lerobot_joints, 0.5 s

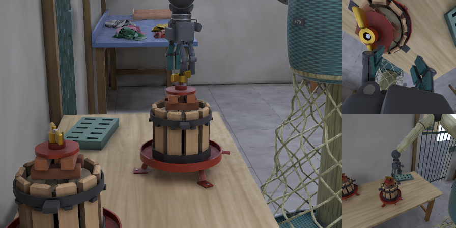R joints 130 7 38 104 -48 -46 60, 694 38 1035, 1 0 -100, 0 -100 0, 80. Torso joints 719. Base. Camera 1421 1436 1363, -42 -86 -29, -90 44 0
{"j1.pos": 130.3, "j2.pos": 6.9, "j3.pos": 38.0, "j4.pos": 103.9, "j5.pos": -47.9, "j6.pos": -46.1, "j7.pos": 59.7, "grip.pos": 71, "t1.pos": 718.6, "forward.pos": 0.0, "left.pos": 0.0, "turn_left.pos": 0.0}

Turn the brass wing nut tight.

{"j1.pos": 125.0, "j2.pos": 4.0, "j3.pos": 43.7, "j4.pos": 96.1, "j5.pos": -50.2, "j6.pos": -51.5, "j7.pos": 46.2, "grip.pos": 71, "t1.pos": 719.0, "forward.pos": 0.0, "left.pos": 0.0, "turn_left.pos": 0.0}
